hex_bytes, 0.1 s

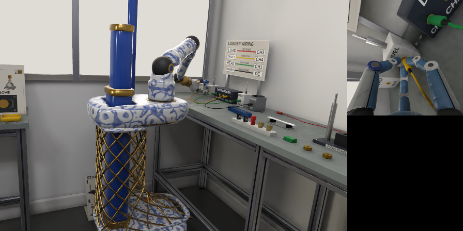R 255 293 2085, 83 35 42, -31 94 -16, 13, tips 0 -19 147, 13 3 145, -11 3 144. Base. Camera 1190, 2 23 97, 100 -7 0

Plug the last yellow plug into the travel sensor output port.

800800800800800800FFF8007C680087482482A790823824800800800
